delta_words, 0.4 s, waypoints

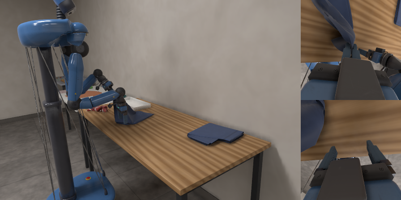R -239 529 1534, -2 99 15, 52 14 -84, 88. L -313 374 1705, 55 84 -3, 49 -35 -80, 7. Base. Camera 628, -1 24 97, 100 5 0

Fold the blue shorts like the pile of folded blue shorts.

R left 3 up 1 away 3 tipaway 0 L left 7 down 5 away 9 tipaway 0 close 3 B500500500
